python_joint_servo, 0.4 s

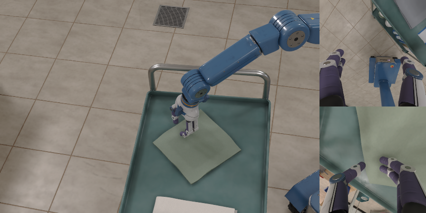R joints 115 12 46 -17 -58 -100, 725 -393 841, 15 -19 -97, -8 97 -21, 32, tips 0 -25 146, 12 24 147, -12 24 147. L joints 124 0 66 0 -57 90, 659 225 826, 0 0 -100, 0 -100 0, 126, tips 0 75 145, 12 -74 147, -12 -74 147. Torso joints 599. Camera 1274 558 2261, -29 -57 -77, -85 52 -7
right.servo_j([2.013, 0.217, 0.804, -0.296, -1.011, -1.739])
right.gripper.move(0.032)
right.move_thumb(0.000, -0.025, 0.146)
right.move_index(0.012, 0.024, 0.147)
right.move_middle(-0.012, 0.024, 0.147)
left.servo_j([2.164, 0.000, 1.155, 0.000, -0.994, 1.571])
left.gripper.move(0.126)
left.move_thumb(0.000, 0.075, 0.145)
left.move_index(0.012, -0.074, 0.147)
left.move_middle(-0.012, -0.074, 0.147)
torso.move(0.599)

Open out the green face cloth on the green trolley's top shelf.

right.servo_j([2.023, 0.298, 0.798, -0.126, -1.007, -1.892])
right.gripper.move(0.041)
right.move_thumb(0.000, -0.030, 0.146)
right.move_index(0.012, 0.029, 0.147)
right.move_middle(-0.012, 0.028, 0.147)
